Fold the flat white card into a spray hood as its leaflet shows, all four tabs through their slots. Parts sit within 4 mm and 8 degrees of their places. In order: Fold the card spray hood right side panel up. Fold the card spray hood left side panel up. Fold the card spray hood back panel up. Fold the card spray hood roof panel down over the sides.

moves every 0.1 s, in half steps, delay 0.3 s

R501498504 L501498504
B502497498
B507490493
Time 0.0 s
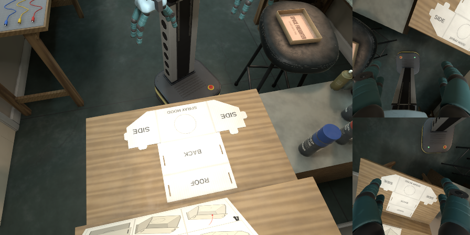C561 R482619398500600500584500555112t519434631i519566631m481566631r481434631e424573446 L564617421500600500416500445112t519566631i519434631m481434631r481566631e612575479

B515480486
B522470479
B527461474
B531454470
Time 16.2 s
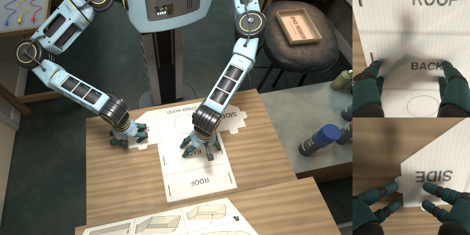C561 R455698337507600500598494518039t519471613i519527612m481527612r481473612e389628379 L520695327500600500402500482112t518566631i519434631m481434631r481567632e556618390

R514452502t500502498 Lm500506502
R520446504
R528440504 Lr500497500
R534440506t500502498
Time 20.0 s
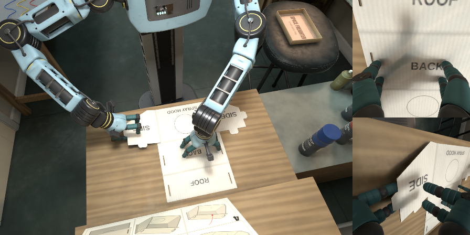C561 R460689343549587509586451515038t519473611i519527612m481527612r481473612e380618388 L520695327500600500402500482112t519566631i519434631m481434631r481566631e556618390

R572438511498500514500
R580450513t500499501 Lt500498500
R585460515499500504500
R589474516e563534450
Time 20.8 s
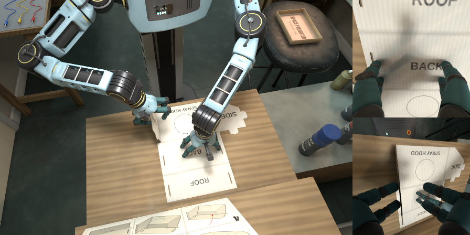C561 R484671347537593506591463516039t519472612i519527612m481527612r481472612e393627375 L520695327500600499402500482112t519566631i519434631m481434631r481566631e556618390

R584536521501482498500
R577548521499480498500 Li500505502
R570558519498480499500
R559570518498480499500 Lm500507502
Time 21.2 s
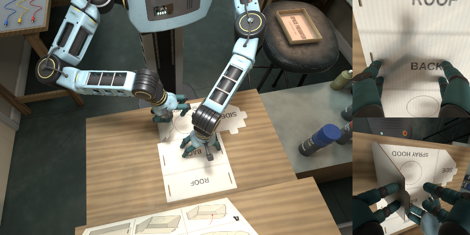C561 R499674350536593509590463521038t519473612i519527612m481527612r481473612e406634368 L520695327500600500402500482112t519566631i519434631m481433631r481566631e556618390

R548576514500480500500 Lt500498501
R534568510500482500500
R521556508498486499500
R511534505
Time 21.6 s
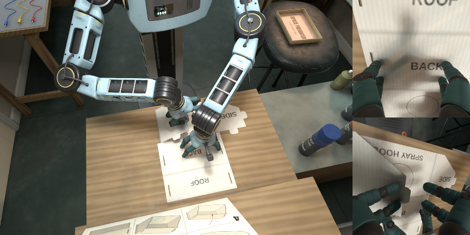C561 R512686354534593514586463534038t519473611i519527612m481527612r481473611e420641366 L520695327500600500402500482112t519566631i519434631m481434631r481566631e556618390

Rr500499501
Lr500495502
hold
Rr500498502 Lt500498501i500504502
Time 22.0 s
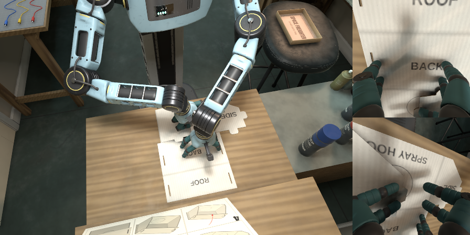C561 R515693355534593516584463540038t519473611i519527612m481527612r481474611e423643366 L520695327500600500402500482112t519566631i519434631m481434631r481566631e556618390

hold
Rt500499501 Lt500498501
Rr500497502 Lt500498502
hold
R500504500r500497502
Lr500496502
hold
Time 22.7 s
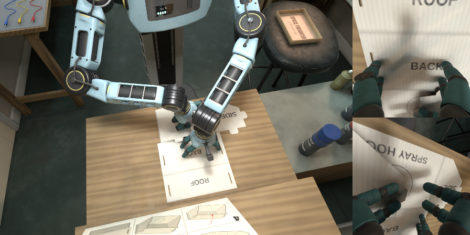C561 R515693355534593515584463540038t519473612i519527612m481527612r481473611e423643366 L520695327500600500402500482112t519566631i519434631m481434631r481566631e556618390

Rr500497503 Lt500497500
hold
hold
Rr500496503
hold
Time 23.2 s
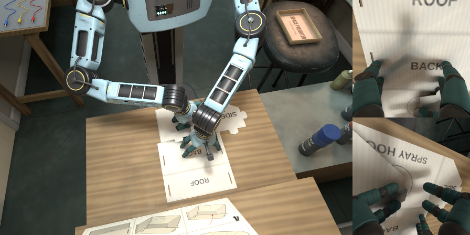C561 R515693355534593515584463540038t519473612i519527612m481527612r481473611e423643366 L520695327500600499402500482112t519566631i519434631m481434631r481566631e556618391

Lt500498501
Rt500500499
hold
Rr500495503
hold
Rt500499501
Li500504501r500495502
hold
Rr500494503
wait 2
R490480497501506502500
R479454494500514506500
R466434490498518508500r500498501
